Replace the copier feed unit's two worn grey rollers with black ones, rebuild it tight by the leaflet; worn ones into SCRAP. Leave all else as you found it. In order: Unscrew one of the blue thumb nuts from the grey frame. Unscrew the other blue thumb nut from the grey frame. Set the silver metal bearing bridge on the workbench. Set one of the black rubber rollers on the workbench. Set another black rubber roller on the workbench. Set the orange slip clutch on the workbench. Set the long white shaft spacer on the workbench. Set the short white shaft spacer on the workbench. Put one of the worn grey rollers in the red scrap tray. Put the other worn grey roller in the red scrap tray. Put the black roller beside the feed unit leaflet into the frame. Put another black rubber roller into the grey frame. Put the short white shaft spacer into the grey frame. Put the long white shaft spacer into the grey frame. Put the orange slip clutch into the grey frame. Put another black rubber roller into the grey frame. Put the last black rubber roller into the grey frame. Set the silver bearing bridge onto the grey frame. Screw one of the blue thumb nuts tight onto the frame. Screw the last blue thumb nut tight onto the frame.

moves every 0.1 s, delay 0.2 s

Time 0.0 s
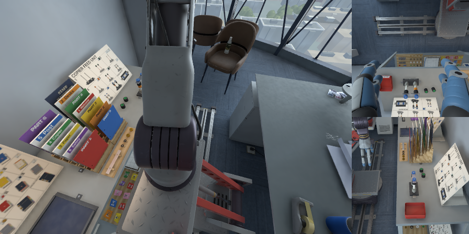C555 R506610436500600499475499403126t518426647i518574647m482574647r482426647e501492360 E425555

hold
R494500501500511500500t500504500i500496500m500496500r500504500
R486500502501529500500t500507500i500493500m500493500r500507500
R479500503501542500500t500510500i500490500m500490500r500510500
R477500503500548500500t500510500i500490500m500490500r500510500
R476500504500550501500t500509500i500490500m500490500r500510500
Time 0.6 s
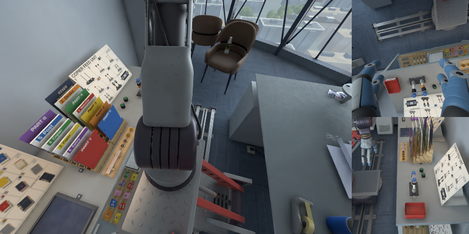C555 R501610437500600500442500419118t518433647i518567647m482567647r482433647e498492360 E425555

R477500505500551501500t500507500i500489500m500489500r500511500
R478500505500551501500t500505500i500489500m500489500r500511500
R478500505500551501500t500505500i500489500m500489500r500511500
R479500504500551501500t500506500i500489500m500489500r500511500
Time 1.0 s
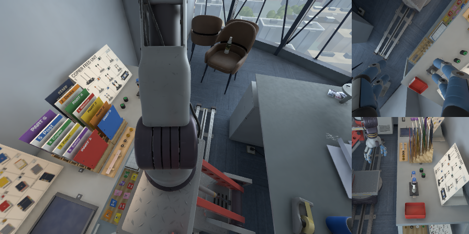C555 R491610439500600500402500480095t518443647i518554647m482554647r482446647e494493361 E425555

R479500503500551501500t500507500i500489500m500489500r500511500
R480500502500550501500t500508500i500489500m500489500r500511500
R480500502500550501500t500509500i500489500m500489500r500511500
R480500502499551501500t500509500i500488500m500488500r500512500
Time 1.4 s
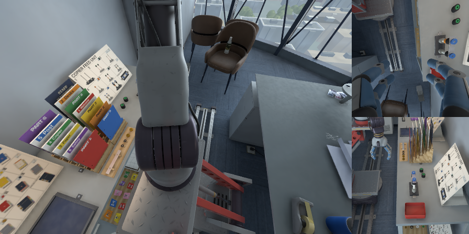C555 R481610440500600500420500559071t518452647i518540647m482540647r482460647e489494362 E425555

R480500501499551500500t500509500i500494500m500494500r500506500
R480500499500551500500t500509500i500495500m500495500r500505500
R479500498501551501500t500509500i500496500m500496500r500504500
R479500498500551501500t500505500
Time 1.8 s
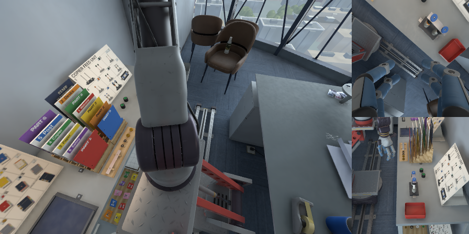C555 R474610441500600500473500596054t518462647i518532647m482532647r482468647e485495362 E425555

R478500498499550501500t500506500
R477500497500550500500t500503499i500495499m500495499r500505499
R475499497500551500500t500510497i500487496m500487496r500513496
R474500497500551501500t500502500i500500499m500500499r500500499
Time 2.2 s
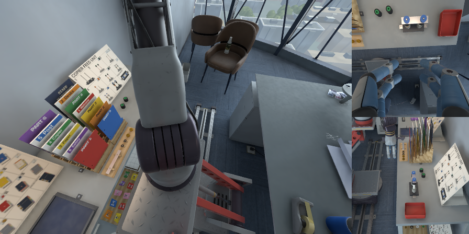C555 R463610439500600500554500584041t518470647i518527647m482527647r482473647e480495362 E425555

R473500497500551501500i500504501m500504501r500496501
R472500498500551501500i500507502m500507502r500493502
R471501499500551500500
R472501500500548500500
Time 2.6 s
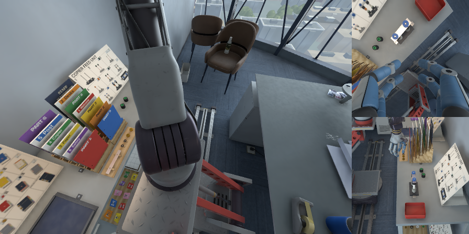C555 R453610439500600500594500534039t518472647i518527647m482527647r482473647e474496361 E425555

R474500501500543501500
R482499501500530501500
R492500500
R498500500500503500500
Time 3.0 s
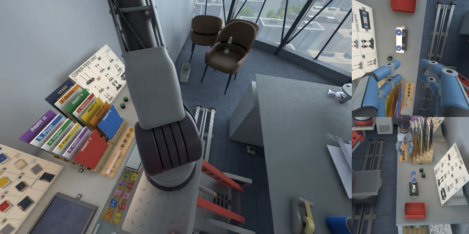C555 R442610439500600500596500472040t518472647i518527647m482527647r482473647e469499361 E425555

R500500500
hold
hold
R499500500
R498500499 B500500499
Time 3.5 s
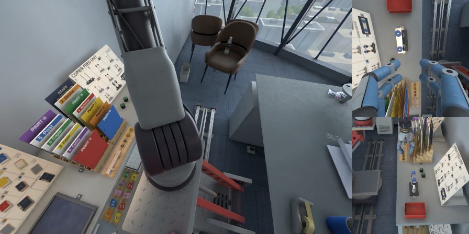C555 R442610439500600500596500472040t518472647i518527647m482527647r482473647e469499361 E425555

R497500498 B500500498
R497500498500499500500 B500500496
R495500497 B500500495
R494500496500499500500 B500500495
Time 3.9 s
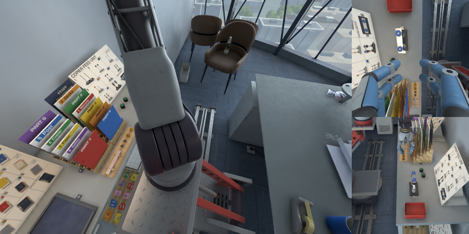C555 R441610438500600500596500472040t518472647i518527647m482527647r482473647e468499361 E425555

R492500495500498500500 B500500494
R491500495 B500500492
R490500494500498500500 B500500491
R489500493500498500500 B500500490
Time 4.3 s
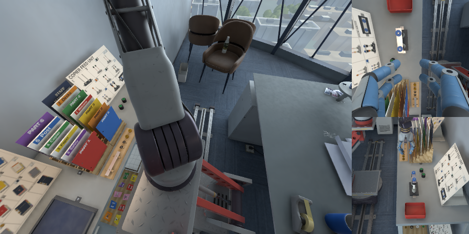C555 R437610436500600500597500474040t518472647i518527647m482527647r482473647e466498360 E425555

R487500492500498500500 B500500489
R487500492499498500500 B500500488
R485500491499497500500 B500500488
R485500490500497500500 B500500487
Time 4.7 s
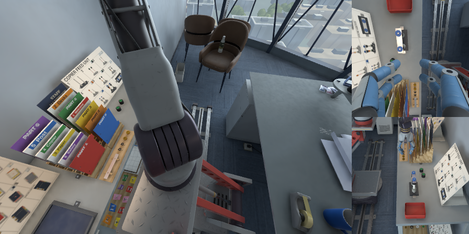C555 R432610433500600500597500477040t518472647i518527647m482527647r482473647e464498358 E425555

R484500489500497501500 B500500486
R483500488500497501500 B500500484
R482500487500497500500 B500500483
R481500486500496500500 B500500483
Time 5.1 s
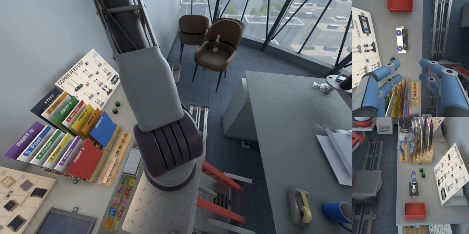C555 R425610428500600500598500482040t518472647i518527647m482527647r482473647e460497356 E425555

R480500485500496500500 B500500482
R480500484500496500500 B500500481
R480500484500496500500 B500500480
R479500483500496500500 B500500480
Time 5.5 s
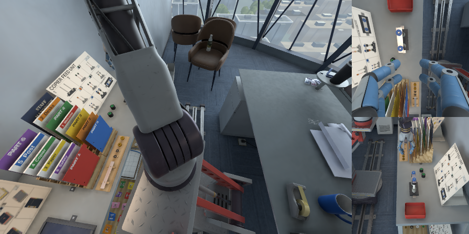C555 R417610422500600500599500487040t518472647i518527647m482527647r482473647e456495353 E425555

R478500482500496500500 B500500479
R478500481500496500500 B500500479
R478500480500496500500 B500500478
R478500479500495500500 B500500477
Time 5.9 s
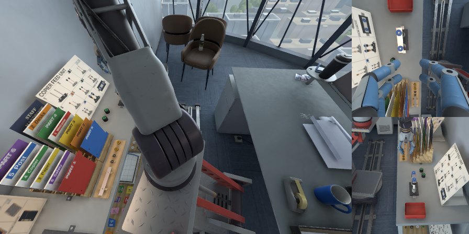C555 R407610413500600500600500494040t518472647i518527647m482527647r482473647e451494348 E425555

R478500478500495500500 B500500477
R478500477499495500500 B500500477
R478500476499495500500 B500500476
R478500476500495500500 B500500475
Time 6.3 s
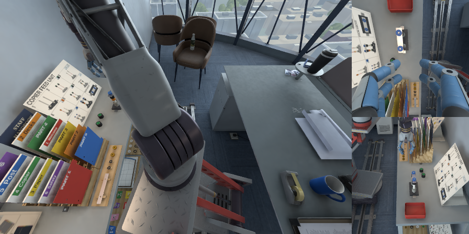C555 R399610405500600500600500501040t518472647i518527647m482527647r482473647e447493344 E425555

R478500476500495501500 B500500475
R478500475500495501500 B500500475
R479500474500495500500 B500500475
R479500473500495500500 B500500475
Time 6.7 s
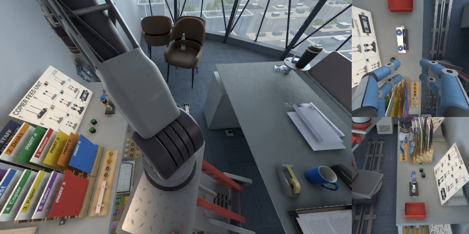C555 R389610395500600500600500508040t518472647i518527647m482527647r482473647e443492339 E425555

R479500473500495500500 B500500475
R479500472500495500500 B500500474
R480500472500495500500 B500500474
R481500472499495500500 B500500474
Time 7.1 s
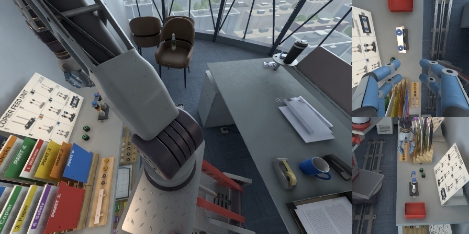C555 R379610381500600501599500517040t518472647i518527647m482527647r482473647e438491332 E425555

R482500471499495500500 B500500475
R482500470500495500500 B500500475
R483500470500495500500 B500500475
R483500471500495500500 B500500475
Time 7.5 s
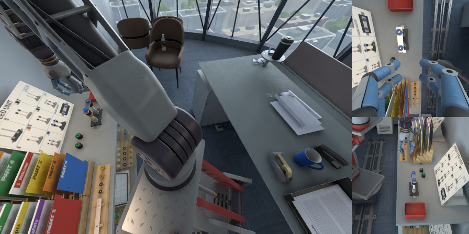C555 R372610370500600500597500523040t518472647i518527647m482527647r482473647e434491326 E425555

R484500471500495500500 B500500475
R485500471500495500500 B500500475
R486500471499495500500 B500500476
R486500471499495500500 B500500476
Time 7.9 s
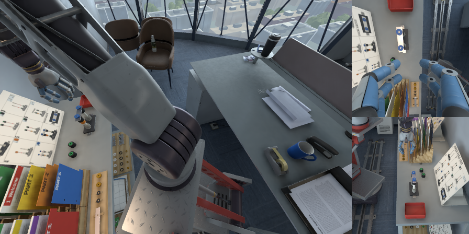C555 R365610358500600501595500530040t518472647i518527647m482527647r482473647e431490320 E425555

R487500471500495500500 B500500477
R488500472500495500500 B500500477
R489500472500496500500 B500500478
R490500473500496500500 B500500478
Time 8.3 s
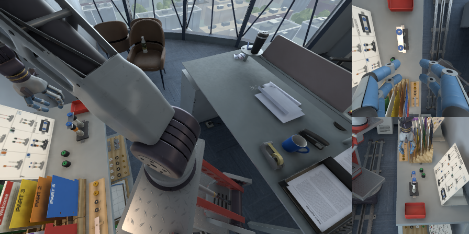C555 R360610346500600500593500537040t518472647i518527647m482527647r482473647e428490314 E425555

R490500473500496500500 B500500479
R491500475500496500500 B500500479
R492500475499496500500 B500500480
R492500476499496500500 B500500481
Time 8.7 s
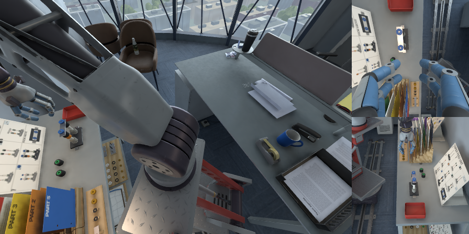C555 R355610333500600501590499543040t518472647i518527647m482527647r482473647e426490307 E425555

R492500476500496500500 B500500482
R493500477500496500500 B500500483
R495500478500497501500 B500500483
R495500480500497500500 B500500484
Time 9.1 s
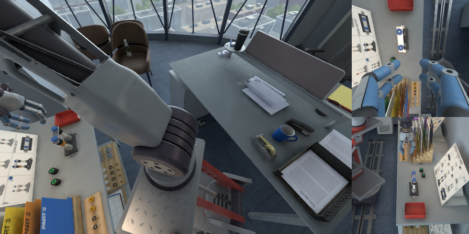C555 R352610324500600500588500548040t518472647i518527647m482527647r482473647e425490303 E425555

R495500481500497500500 B500500485
R495500482500497500500 B500500486
R497500483500497500500 B500500487
R496500484 B500500488
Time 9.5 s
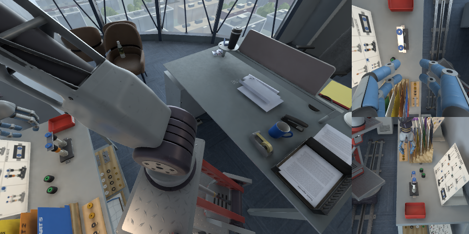C555 R350610315500600500585500552040t518472647i518527647m482527647r482473647e424490299 E425555

R497500485499498500500 B500500489
R497500486499498500500 B500500490
R498500489500498500500 B500500491
R498500490 B500500491
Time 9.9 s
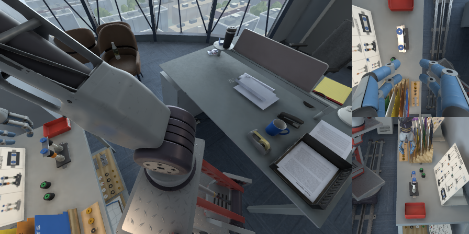C555 R349610309500600500584500555040t518472647i518527647m482527647r482473647e423490296 E425555

R499500491500498500500 B500500492
R499500492 B500500494
R499500494 B500500496
R499500495 B500500496
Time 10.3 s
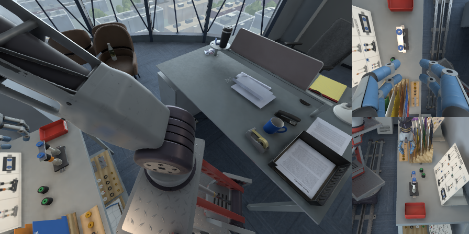C555 R348610305500600500582500557040t518472647i518527647m482527647r482473647e423490294 E425555

R499500496500499500500
B500500498
hold
R500500500
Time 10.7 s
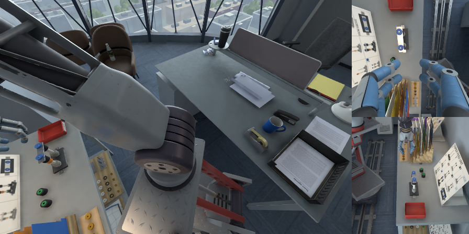C555 R348610304500600500582500557040t518472647i518527647m482527647r482473647e423490293 E425555

hold
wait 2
E510499
E533496
E566492
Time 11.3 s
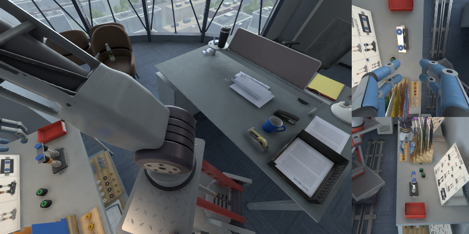C555 R348610305500600500582500557040t518472647i518527647m482527647r482473647e423490294 E425555

E599489
E626486
E642484
E647483
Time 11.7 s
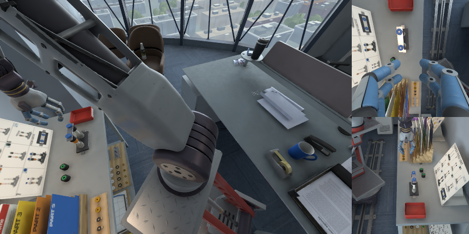C552 R383611353500600500597500525040t518472647i518527647m482527647r482473647e449490316 E445553

E640483
E620486
E590489
E554494
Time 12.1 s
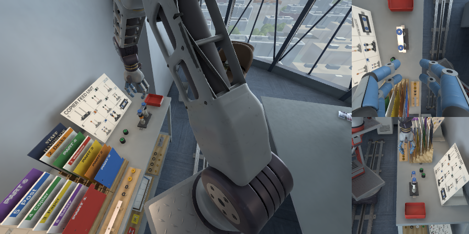C548 R481612399500600500592500460040t518472647i518527647m482527647r482473647e511492330 E483548

hold
hold
hold
hold
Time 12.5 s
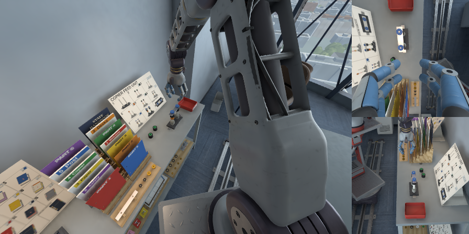C547 R503612400500600500586500449040t518472647i518527647m482527647r482473647e524492327 E491547

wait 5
R500499499e501499500
hold
Re501500500
Re501500499
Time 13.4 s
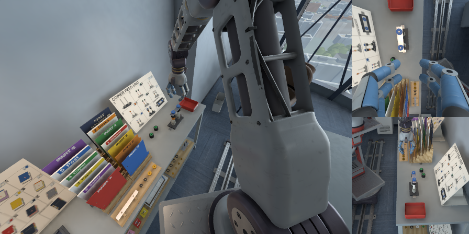C547 R504610398500600500586500448040t518472647i518527647m482527647r482473647e525490325 E491547

Re501502500
Re501502499
Re502502498
Re502504497
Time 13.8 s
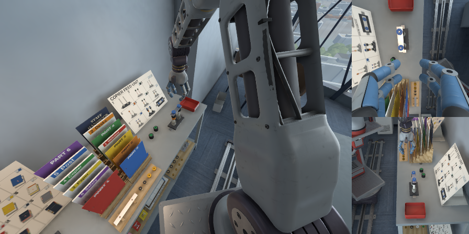C547 R505606393500600500586500448040t518472647i518527647m482527647r482473647e526486320 E491547

Re503505497
Re503506496
Re503507495
Re503509495
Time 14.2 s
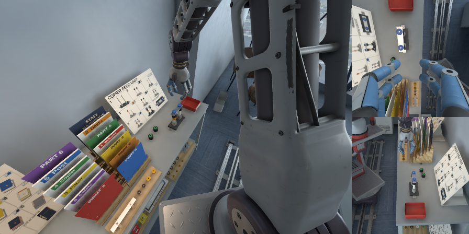C547 R506598387500600500586500448040t518472647i518527647m482527647r482473647e528480312 E491547

Re503510494
Re503511494
Re503512494
Re503512494
